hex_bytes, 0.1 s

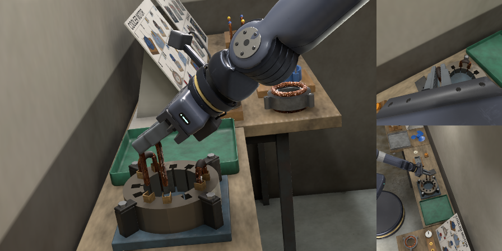R -104 283 661, -80 55 25, 29 0 96, 11. Camera 446, -5 37 93, 99 14 0

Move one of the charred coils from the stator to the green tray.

85381A7C67FE81C7FDE9D
